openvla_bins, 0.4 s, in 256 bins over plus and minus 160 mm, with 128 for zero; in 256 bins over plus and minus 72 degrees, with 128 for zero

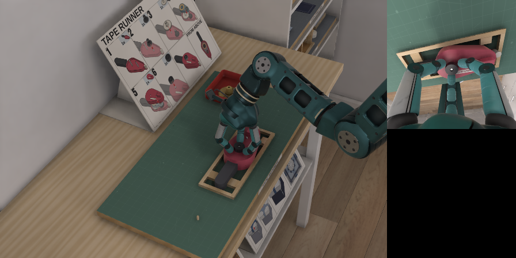R 115 42 1452, 3 73 69, 95 -24 21, 30, tips 0 -23 152, 21 12 152, -20 12 152. Camera 1098, -3 -73 -68

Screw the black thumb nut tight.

128 128 127 126 75 78 39 128 132 128 124 126 128 131 126 128
